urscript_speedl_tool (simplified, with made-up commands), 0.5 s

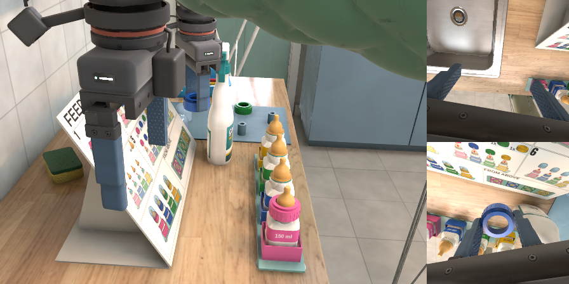R -25 327 778, 0 100 1, -40 -1 92, 48. L -69 223 369, 0 100 0, 20 0 98, 110. Base. Camera 1430, 1 48 88, 100 -2 0

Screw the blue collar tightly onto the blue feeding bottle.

right: speedl(in_tool([-0.061, -0.186, 0.029, 0.00, -0.01, -0.68]), a=5)
right: rq_move(163)
left: speedl(in_tool([0.000, 0.000, 0.000, 0.00, 0.00, 0.00]), a=5)
left: rq_move(0)
set_base([0.000, 0.000, 0.000])
